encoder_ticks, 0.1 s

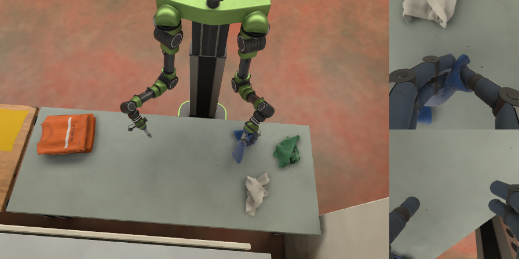R joints 37 0 110 47 -100 119, 434 -362 974, -1 17 -99, -76 -64 -10, 80, tips 0 -49 146, 12 48 147, -12 48 147. L joints 22 -3 129 49 -95 98, 507 281 1091, 48 3 -88, 33 -93 15, 0, tips 0 10 144, 12 -7 147, -12 -7 147. Torso joints 738. Base. Camera 1116 -14 2599, -40 -2 -91, -8 100 2
2464,2053,3296,2584,907,3399,80,0,-49,146,12,48,147,-12,48,147,2302,2018,3516,2610,967,3162,0,0,10,144,12,-7,147,-12,-7,147,738,0,0,2048

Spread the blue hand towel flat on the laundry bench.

2493,2082,3262,2605,903,3421,80,0,-49,146,12,48,146,-12,48,147,2251,2034,3570,2609,980,3177,0,0,-16,130,12,16,135,-12,14,135,738,0,0,2048
